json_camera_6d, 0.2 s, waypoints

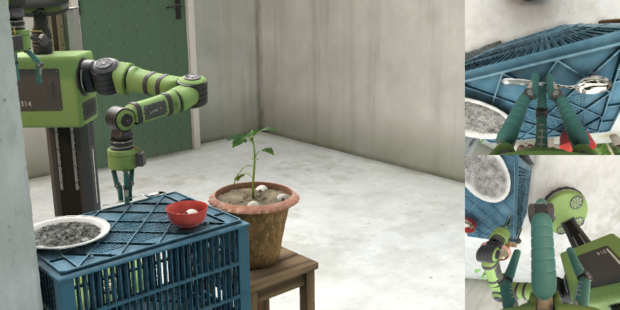R -579 -193 1933, 4 97 26, -99 0 15, 102. L -300 122 2003, 3 97 26, 65 -22 73, 15. Camera 1262, -4 -97 -26
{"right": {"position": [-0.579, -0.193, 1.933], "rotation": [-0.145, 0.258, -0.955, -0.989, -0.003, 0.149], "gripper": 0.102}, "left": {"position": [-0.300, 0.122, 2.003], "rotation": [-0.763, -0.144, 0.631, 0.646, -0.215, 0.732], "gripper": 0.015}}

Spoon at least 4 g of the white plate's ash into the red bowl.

{"right": {"position": [-0.580, -0.194, 1.934], "rotation": [-0.145, 0.257, -0.955, -0.989, -0.002, 0.149], "gripper": 0.102}, "left": {"position": [-0.299, 0.104, 1.990], "rotation": [-0.678, -0.173, 0.714, 0.734, -0.208, 0.647], "gripper": 0.000}}
